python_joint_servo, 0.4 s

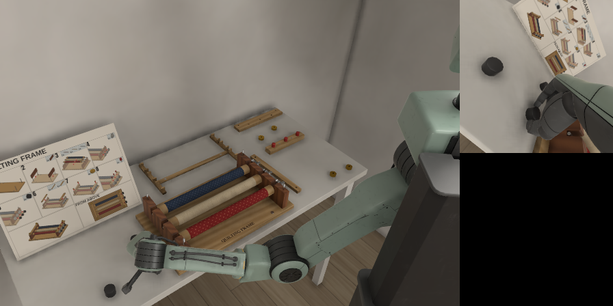R joints -100 36 68 -40 -93 41, 105 648 841, 24 -24 -94, 70 71 0, 19, tips 19 30 148, 20 83 150, 8 53 89, -14 49 79. Torso joints 609. Base. Camera -602 395 1871, 77 4 -63, 8 -100 4
arm.servo_j([-1.741, 0.630, 1.186, -0.704, -1.625, 0.717])
arm.gripper.move(0.019)
arm.move_thumb(0.019, 0.030, 0.148)
arm.move_index(0.020, 0.083, 0.150)
arm.move_middle(0.008, 0.053, 0.089)
arm.move_ring(-0.014, 0.049, 0.079)
torso.move(0.609)
base.move(0.000, 0.000, 0.000)

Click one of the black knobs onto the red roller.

arm.gripper.move(0.014)
arm.move_thumb(0.019, 0.031, 0.149)
arm.move_index(0.019, 0.081, 0.150)
arm.move_middle(0.007, 0.053, 0.089)
arm.move_ring(-0.013, 0.049, 0.079)
